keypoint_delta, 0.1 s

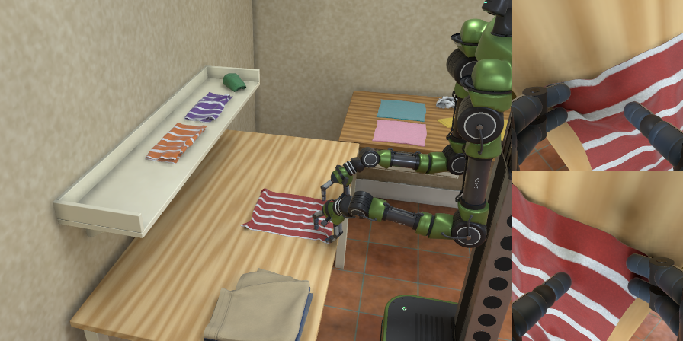R 285 1150 1686, -34 94 -4, 93 34 14, 48, tips 0 -32 145, 12 33 147, -12 34 147. L 226 1150 1470, -26 94 22, -72 -34 60, 47, tips 0 32 145, 12 -32 147, -12 -34 147. Base. Camera 1182, -1 51 86, 100 2 0

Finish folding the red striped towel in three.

R480478502505505502519502503t500497500i500502500m500502500 L482478513502505495514502484t500503500i500497500m500495500 B500500500
